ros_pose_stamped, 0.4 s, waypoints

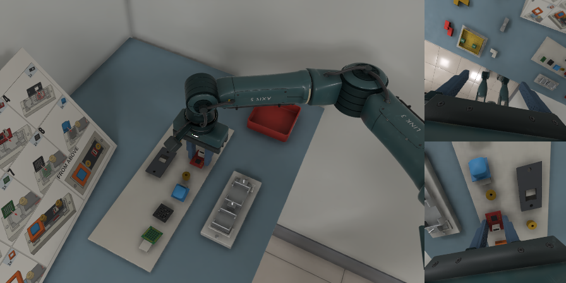R 502 -416 25, 0 0 -100, 97 -24 0, 31. L 507 89 329, 0 0 -100, 0 -100 0, 110. Base. Camera 393 62 739, 10 -59 -80, -98 -22 4
right_pose: {position: {x: 0.5022, y: -0.4159, z: 0.0253}, orientation: {x: -0.788, y: -0.616, z: -0.002, w: 0.001}}
right_gripper: {position: 0.0311}
left_pose: {position: {x: 0.5074, y: 0.0885, z: 0.3286}, orientation: {x: 1.000, y: 0.000, z: 0.001, w: 0.000}}
left_gripper: {position: 0.1100}
base: {forward: 0.0000, left: 0.0000, turn_left: 0.000}

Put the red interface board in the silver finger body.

right_pose: {position: {x: 0.4778, y: -0.3972, z: 0.0578}, orientation: {x: -0.788, y: -0.615, z: -0.002, w: 0.001}}
right_gripper: {position: 0.0253}
base: {forward: -0.0003, left: 0.0001, turn_left: 0.000}
